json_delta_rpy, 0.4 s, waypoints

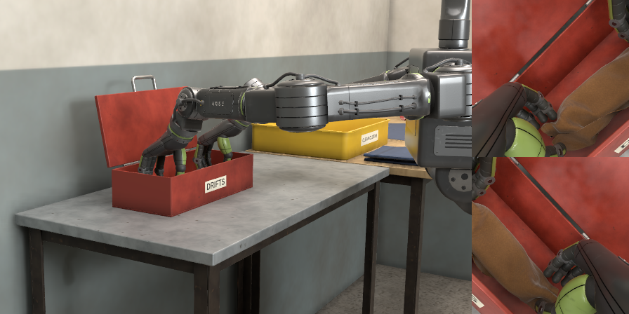R 562 -80 42, -1 0 -100, 99 -17 -1, 32, tips 15 23 124, 21 70 126, 4 70 125, -12 70 122, -28 72 109. L 633 95 42, -1 1 -100, -83 55 1, 36, tips 15 -23 124, 21 -71 125, 4 -76 125, -13 -70 122, -27 -72 109. Base. Camera 280 1573 383, 13 -98 -18, -99 -14 1

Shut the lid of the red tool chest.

{"right": {"position": {"x": -1.4, "y": -3.7, "z": 74.9}, "grip": 0.31, "thumb": {"thumb_x": 0.0, "thumb_y": 0.2, "thumb_z": 0.1}, "index": {"index_x": 0.0, "index_y": -0.3, "index_z": 0.1}, "middle": {"middle_x": -0.1, "middle_y": -0.2, "middle_z": 0.1}, "ring": {"ring_x": 0.1, "ring_y": -0.3, "ring_z": 0.0}, "little": {"little_x": 0.1, "little_y": 0.4, "little_z": -0.1}}, "left": {"position": {"x": 1.1, "y": -2.7, "z": 79.1}, "rotation": {"roll": -0.6, "pitch": -1.6, "yaw": 0.5}, "grip": 0.32, "thumb": {"thumb_x": 0.1, "thumb_y": -1.4, "thumb_z": 0.0}, "index": {"index_x": 0.1, "index_y": 1.1, "index_z": 0.1}, "middle": {"middle_x": 0.0, "middle_y": 6.4, "middle_z": 0.0}, "ring": {"ring_x": 0.1, "ring_y": 0.1, "ring_z": 0.0}, "little": {"little_x": 0.0, "little_y": -0.4, "little_z": -0.1}}, "base": {"forward": -0.3, "left": -0.1, "turn_left": 0.0}}
